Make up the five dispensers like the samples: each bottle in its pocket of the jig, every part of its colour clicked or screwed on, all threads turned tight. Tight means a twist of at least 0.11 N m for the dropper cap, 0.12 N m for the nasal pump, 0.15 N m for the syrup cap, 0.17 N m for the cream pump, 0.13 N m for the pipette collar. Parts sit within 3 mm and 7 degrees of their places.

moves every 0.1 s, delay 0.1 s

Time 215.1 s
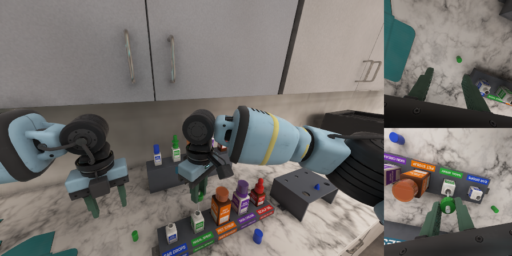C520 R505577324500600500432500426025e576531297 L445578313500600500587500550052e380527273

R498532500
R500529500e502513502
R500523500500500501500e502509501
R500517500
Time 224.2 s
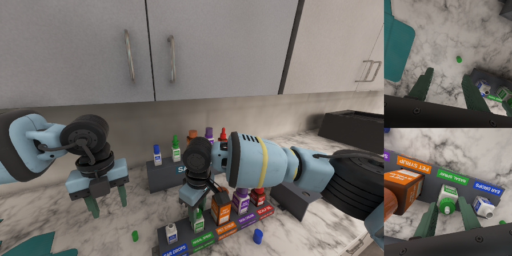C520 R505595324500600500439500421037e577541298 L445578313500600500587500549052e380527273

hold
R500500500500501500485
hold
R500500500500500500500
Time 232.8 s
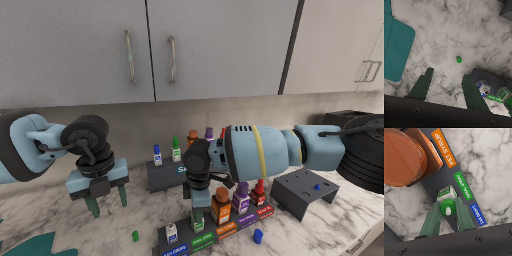C520 R505596325500600500508500400026e573523295 L445578313500600500587500549052e380527273

hold
hold
hold
R500498501
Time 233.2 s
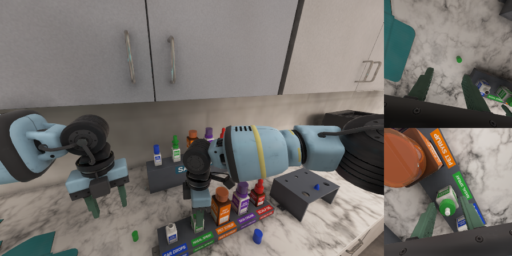C520 R505596324500600500508500400044e573523295 L445578313500600500587500550052e380527273

R500488501
R502475501
R508465501e509482491
R515462502500499500500e513480489
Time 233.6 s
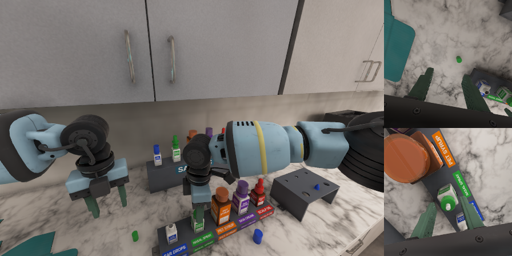C520 R505591324500600499508499400044e574521294 L445578313500600500587500550052e380527273

R522465504
R527472505500499500500
R527484505500498500500
R523493504
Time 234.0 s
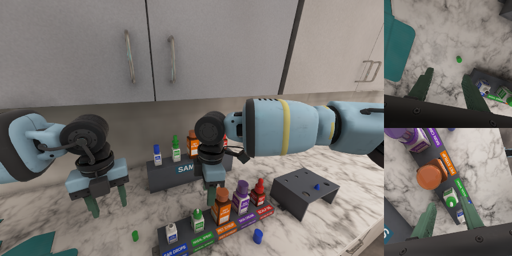C520 R514576326499600500509500400044e581514289 L445578313500600500587500550052e380527273

R514498502
hold
hold
hold
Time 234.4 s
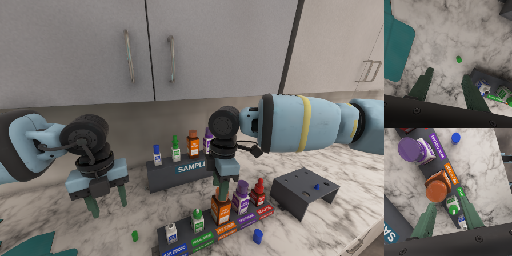C520 R521574327499600500511500401044e587514288 L445578313500600500587500550052e379527273

L494504511502500501496
L487509524504500502500
L479513536506499504500
L475516543508499505500
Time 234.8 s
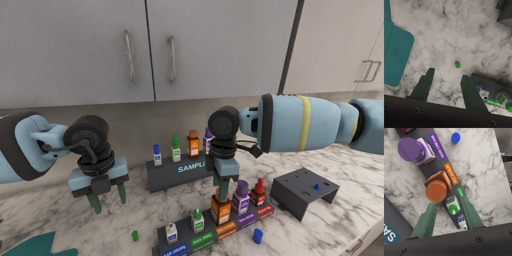C520 R521574327499600500511500401044e586514288 L442580318499600503587500549048e379529274

L473517547509499505500e503506505
L473517548510500505500
L473516548510500505500
L473516548509499505500
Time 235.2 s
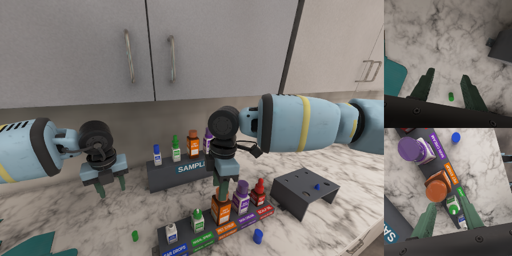C520 R521574327499600500511500401044e586514288 L431587337491599515586500551048e381532276

L473516549509499505500
L473516549509499505500
L473516549510500505500
L473516548510500505500e514509513
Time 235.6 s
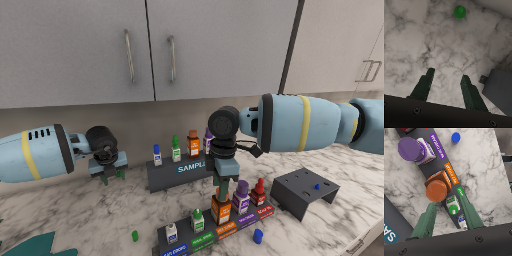C520 R521574327499600500511500401044e586514288 L417595360483595528586500552048e385538281

L474516547509499505500
L476514545509499505500
L480513537507500504500
L486508527506500503500
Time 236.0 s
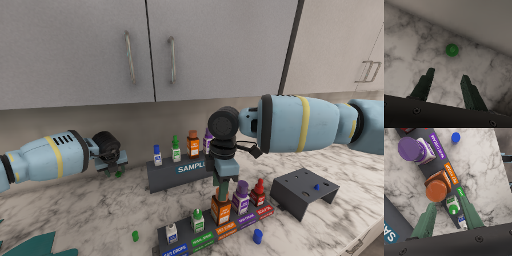C520 R521574327499600500511500401044e586515288 L406602379476589539585500553048e393543288

L493503514
hold
hold
hold
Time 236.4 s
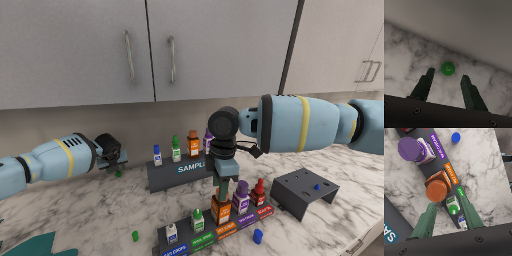C520 R521574327499600500511500401044e586514288 L403604385474587542585500553048e395545289

hold
hold
L500500501
L501500501
hold
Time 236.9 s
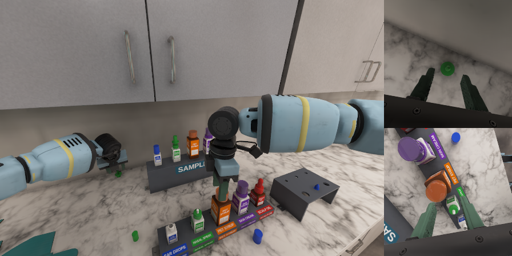C520 R521574327499600500511500401044e586514288 L404603385474587542585499552048e395545289

hold
hold
L497509503
L495518506
L494522508
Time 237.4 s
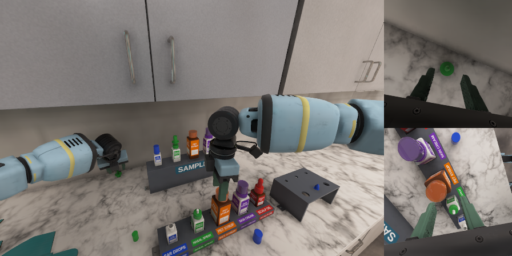C520 R521574327499600500511500401044e586514288 L403605385474587543585499552048e395545289

L494519510
L495517508
L496514506
L497508504
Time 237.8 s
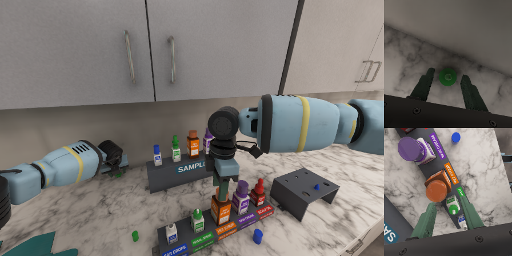C520 R521574327499600500511500401044e586514288 L401613389474587542585500552048e400551292

hold
hold
hold
L500500500500500501481
hold
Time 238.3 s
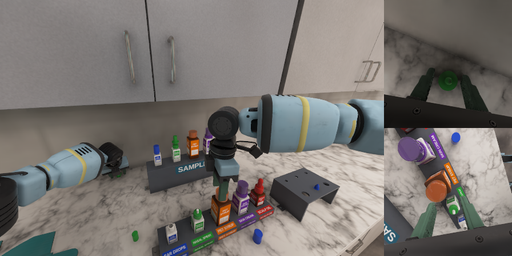C520 R521574327499600500511500401044e586514288 L400615390474587542585500552048e401552292

L500500500500500500500
hold
hold
hold
L502495496500502500500
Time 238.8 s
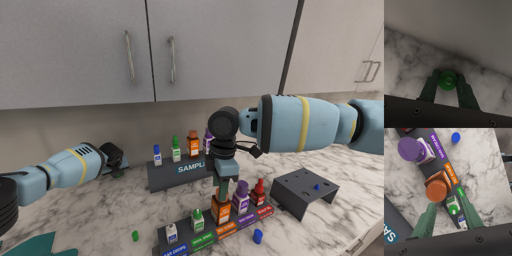C520 R521574327499600500511500401044e586514288 L400615390474587542585500552031e401552292

L504490491500504500500
L507490483500508500500
L511495474500513500500
L514497465500517500500
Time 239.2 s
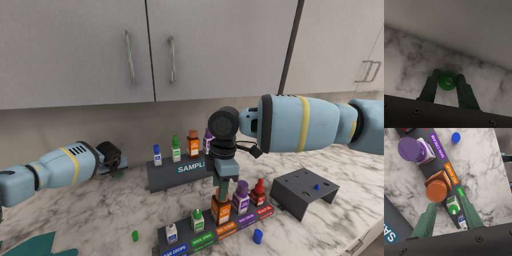C520 R521574327499600500511500401044e586514288 L402612386477587544588500547031e395549289

R500500500 L516498460500519500500
L517499458500519500500
L517500460500519500500e472494473
L515501467500516500500
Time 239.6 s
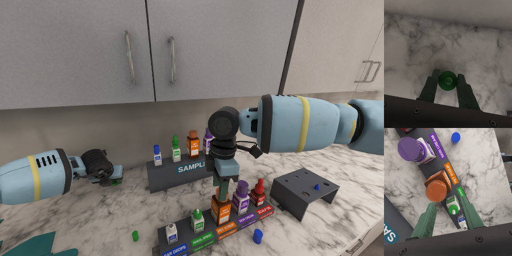C520 R521574327499600500511500401044e587515288 L409612370489587549598500522031e379547277

L511503476499512500500
L506508486499507500500
L503512493
L501509497500501500500
